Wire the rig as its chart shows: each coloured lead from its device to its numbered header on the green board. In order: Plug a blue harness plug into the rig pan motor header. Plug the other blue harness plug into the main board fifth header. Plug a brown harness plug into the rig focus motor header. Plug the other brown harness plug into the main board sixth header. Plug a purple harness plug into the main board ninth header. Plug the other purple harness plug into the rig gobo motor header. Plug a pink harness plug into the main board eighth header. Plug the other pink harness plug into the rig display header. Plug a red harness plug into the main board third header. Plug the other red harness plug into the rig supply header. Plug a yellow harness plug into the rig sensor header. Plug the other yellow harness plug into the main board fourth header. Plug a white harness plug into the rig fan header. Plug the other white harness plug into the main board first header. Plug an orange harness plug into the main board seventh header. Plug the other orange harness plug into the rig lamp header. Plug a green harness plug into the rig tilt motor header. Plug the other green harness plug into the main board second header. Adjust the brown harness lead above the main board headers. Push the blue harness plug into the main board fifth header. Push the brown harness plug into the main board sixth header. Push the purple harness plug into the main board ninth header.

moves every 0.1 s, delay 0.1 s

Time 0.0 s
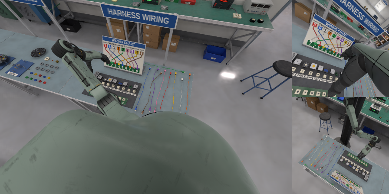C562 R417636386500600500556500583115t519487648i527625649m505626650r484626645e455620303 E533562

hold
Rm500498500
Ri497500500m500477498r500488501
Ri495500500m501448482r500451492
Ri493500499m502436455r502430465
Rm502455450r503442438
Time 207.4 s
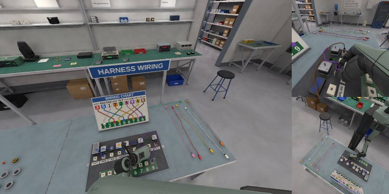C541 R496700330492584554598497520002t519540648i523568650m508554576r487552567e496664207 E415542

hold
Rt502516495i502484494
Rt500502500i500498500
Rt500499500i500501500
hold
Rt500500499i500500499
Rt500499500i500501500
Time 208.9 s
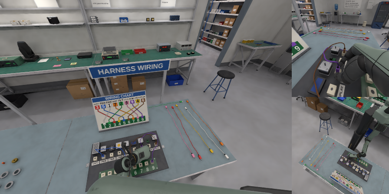C541 R496701330492584554598497520012t519534649i521578650m508552587r487548579e496664207 E415542

R502472487r500500501
R503458483
R511454484499501497500
R527460490495503492500
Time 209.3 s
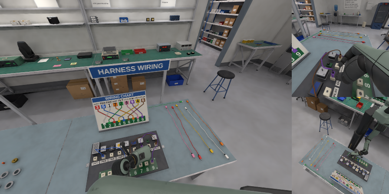C541 R498686324492584554598497519011t519535648i520578650m508552590r487548580e498663204 E415542

R542470497492504488500
R551482502489506485500
R556491504487507484500
R557496506484508484500
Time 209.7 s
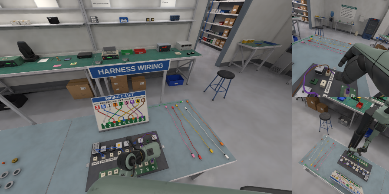C541 R518675322511590542597481515011t519535648i520578650m508552590r487548580e493664209 E415542

R558498506482508485500
R558499506480508487500
R559500507478508489500
R559500507476508491500
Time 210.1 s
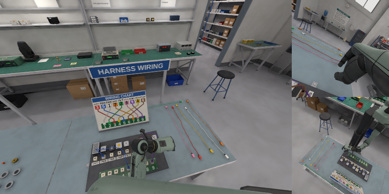C541 R544674323532594513593466512011t519535648i520578650m508552590r487548580e490666226 E415542

R557503508474507493500
R553507507472506496500
R548511507472505498500
R541514506474504500500
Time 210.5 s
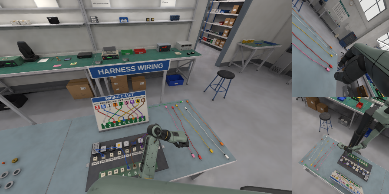C541 R568676323538588473592466517011t519535648i520578650m508552590r487548580e495664249 E415542

R535516505476503502500
R531516505477502504500
R527516505478501504500
R524517504480501505500
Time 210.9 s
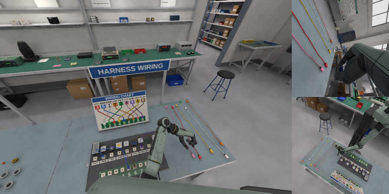C541 R583683324532574440595478523011t519535648i520578650m508552590r487548580e504658267 E415542

R520519503482501505500
R516520503484500505500
R510521502489500504500
R504521500
